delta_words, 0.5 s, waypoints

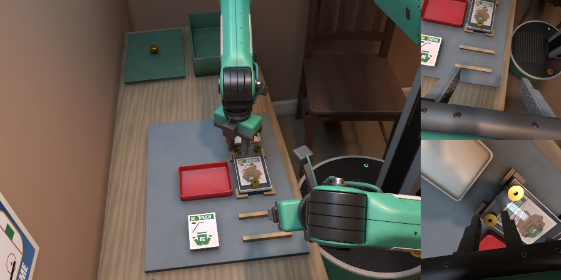R 27 750 717, 0 100 0, 82 0 -57, 30. L 127 618 429, -6 79 60, 100 1 10, 90. Camera 1603, -4 70 71, 100 6 0

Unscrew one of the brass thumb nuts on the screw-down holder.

R right 0 cw 35 L right 0
